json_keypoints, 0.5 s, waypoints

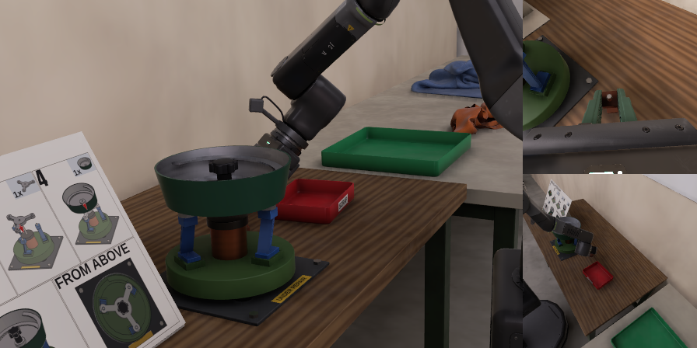R 609 -95 74, 59 39 -71, 54 -84 -1, 22. Base. Camera 174 1063 465, 31 -91 -27, -95 -31 -6
{"arm": {"points": [537.8, -141.1, 159.2, 597.4, -77.2, 74.4, 620.0, -112.1, 74.2]}, "base": [0.0, 0.0, 0.000]}

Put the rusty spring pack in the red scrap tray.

{"arm": {"points": [498.6, -184.0, 223.7, 572.4, -141.3, 138.8, 580.3, -159.7, 138.7]}, "base": [0.0, 0.2, 0.000]}
